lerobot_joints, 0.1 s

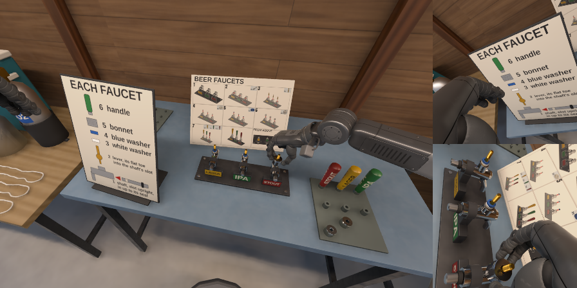R joints 62 72 -71 111 77 -50 3, 440 -290 128, -2 -2 -100, 81 59 -2, 26, tips 16 27 124, 24 69 125, 6 67 124, -10 43 56, -22 42 51. L joints 88 61 -36 127 86 -115 57, 341 269 423, 0 0 -100, -100 0 0, 96, tips 15 12 123, 21 -106 124, 4 -106 125, -13 -107 122, -28 -104 102. Torso joints 385. Base. Head -9 45. Camera 71 -13 619, 69 -11 -71, -16 -99 0
{"right_j1.pos": 61.7, "right_j2.pos": 72.1, "right_j3.pos": -71.4, "right_j4.pos": 111.1, "right_j5.pos": 77.0, "right_j6.pos": -49.5, "right_j7.pos": 2.6, "right_grip.pos": 27, "right_thumb_x.pos": 16.0, "right_thumb_y.pos": 27.0, "right_thumb_z.pos": 123.6, "right_index_x.pos": 24.2, "right_index_y.pos": 69.3, "right_index_z.pos": 125.4, "right_middle_x.pos": 5.7, "right_middle_y.pos": 67.2, "right_middle_z.pos": 124.3, "right_ring_x.pos": -10.4, "right_ring_y.pos": 42.6, "right_ring_z.pos": 55.9, "right_little_x.pos": -21.9, "right_little_y.pos": 41.7, "right_little_z.pos": 51.1, "left_j1.pos": 88.2, "left_j2.pos": 61.1, "left_j3.pos": -36.3, "left_j4.pos": 127.3, "left_j5.pos": 86.4, "left_j6.pos": -115.0, "left_j7.pos": 57.1, "left_grip.pos": 100, "left_thumb_x.pos": 15.1, "left_thumb_y.pos": 12.0, "left_thumb_z.pos": 123.1, "left_index_x.pos": 21.1, "left_index_y.pos": -105.7, "left_index_z.pos": 124.2, "left_middle_x.pos": 4.0, "left_middle_y.pos": -106.2, "left_middle_z.pos": 125.3, "left_ring_x.pos": -12.5, "left_ring_y.pos": -106.9, "left_ring_z.pos": 121.5, "left_little_x.pos": -28.1, "left_little_y.pos": -104.4, "left_little_z.pos": 102.2, "t1.pos": 384.7, "forward.pos": 0.0, "left.pos": 0.0, "turn_left.pos": 0.0, "pan.pos": -9.4, "tilt.pos": 45.5}

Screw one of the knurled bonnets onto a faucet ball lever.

{"right_j1.pos": 61.9, "right_j2.pos": 69.4, "right_j3.pos": -69.5, "right_j4.pos": 101.8, "right_j5.pos": 98.8, "right_j6.pos": -54.3, "right_j7.pos": -33.8, "right_grip.pos": 28, "right_thumb_x.pos": 16.1, "right_thumb_y.pos": 27.7, "right_thumb_z.pos": 124.0, "right_index_x.pos": 24.2, "right_index_y.pos": 68.7, "right_index_z.pos": 125.3, "right_middle_x.pos": 5.7, "right_middle_y.pos": 67.5, "right_middle_z.pos": 124.2, "right_ring_x.pos": -10.6, "right_ring_y.pos": 42.7, "right_ring_z.pos": 55.8, "right_little_x.pos": -21.2, "right_little_y.pos": 40.9, "right_little_z.pos": 51.5, "left_j1.pos": 88.2, "left_j2.pos": 61.1, "left_j3.pos": -36.3, "left_j4.pos": 127.3, "left_j5.pos": 86.4, "left_j6.pos": -115.0, "left_j7.pos": 57.1, "left_grip.pos": 100, "left_thumb_x.pos": 15.1, "left_thumb_y.pos": 12.0, "left_thumb_z.pos": 123.1, "left_index_x.pos": 21.1, "left_index_y.pos": -105.7, "left_index_z.pos": 124.2, "left_middle_x.pos": 4.0, "left_middle_y.pos": -106.2, "left_middle_z.pos": 125.3, "left_ring_x.pos": -12.5, "left_ring_y.pos": -106.9, "left_ring_z.pos": 121.5, "left_little_x.pos": -28.1, "left_little_y.pos": -104.4, "left_little_z.pos": 102.2, "t1.pos": 384.7, "forward.pos": -0.1, "left.pos": 0.0, "turn_left.pos": 0.0, "pan.pos": -9.4, "tilt.pos": 45.5}
